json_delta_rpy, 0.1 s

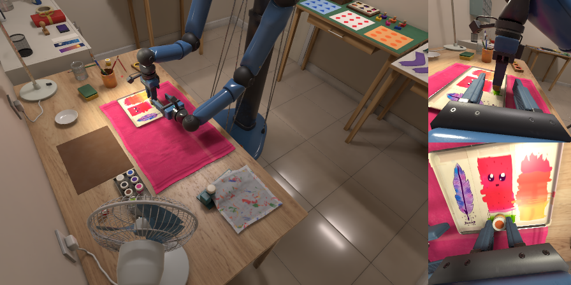R 547 -117 801, 1 0 -100, -5 -100 0, 29. L 549 -34 838, 0 -100 -7, -100 0 0, 60. Base. Camera 1043 797 1656, -47 -44 -76, -73 69 5

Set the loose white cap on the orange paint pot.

{"right": {"position": {"x": 0.9, "y": 0.1, "z": 0.3}, "grip": 0.47}}
